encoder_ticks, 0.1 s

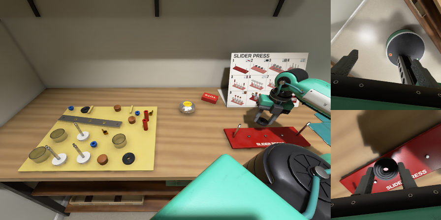R joints 98 129 -94 117 -93 94 -137, 197 -672 76, 1 0 -100, -82 -57 0, 48. L joints 6 122 23 126 133 -93 42, 350 351 329, 0 0 -100, 0 -100 0, 110. Torso joints 610. Base. Head -37 42. Camera 118 -52 528, 60 -45 -66, -61 -80 0
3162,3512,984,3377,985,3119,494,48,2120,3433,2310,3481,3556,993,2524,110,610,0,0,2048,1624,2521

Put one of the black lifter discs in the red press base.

3161,3550,975,3335,973,3106,436,38,2120,3432,2310,3481,3555,993,2524,110,610,0,0,2048,1626,2521
